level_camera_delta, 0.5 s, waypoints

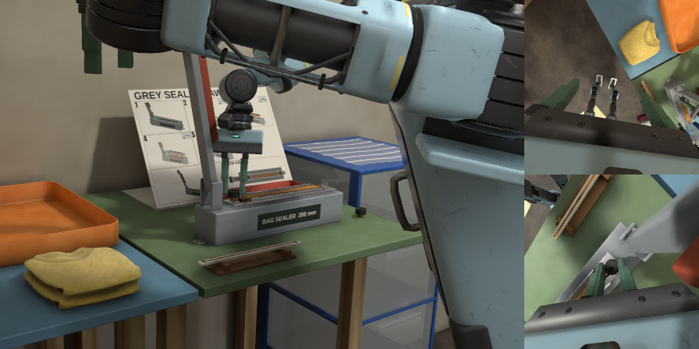R -44 337 1294, 0 97 -23, -100 0 -1, 23. L -201 61 883, 0 100 0, 13 0 99, 110. Base. Camera 441, 1 23 97, 100 -4 0

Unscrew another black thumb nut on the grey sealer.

R498500503501549501513 L500500501
